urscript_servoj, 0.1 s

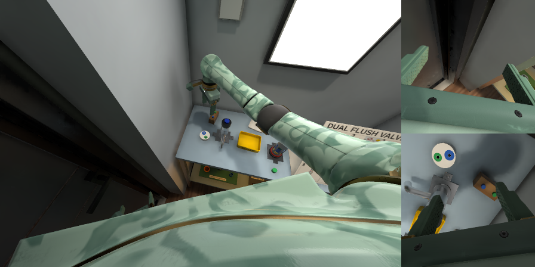R joints 54 11 -41 63 83 -126 153, 548 -151 181, 0 0 -100, 98 20 0, 77. L joints -43 19 -23 113 -52 -48 -83, 211 242 24, 76 20 -61, 25 -97 0, 110. Torso joints 498. Base. Camera 93 -14 671, 53 -11 -84, -21 -98 0
servoj([0.9427, 0.1837, -0.7158, 1.0995, 1.4416, -2.2039, 2.6729]) # right
rq_move(76) # right
servoj([-0.7507, 0.3264, -0.4084, 1.9731, -0.9023, -0.8375, -1.4487]) # left
rq_move(0) # left
set_torso([0.498])
set_base([0.000, 0.000, 0.0000])

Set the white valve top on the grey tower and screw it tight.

servoj([0.8588, 0.1579, -0.7478, 1.1125, 1.3384, -2.0855, 2.6276]) # right
servoj([-0.7512, 0.3261, -0.4090, 1.9741, -0.9025, -0.8380, -1.4492]) # left
set_base([0.000, 0.000, -0.0003])
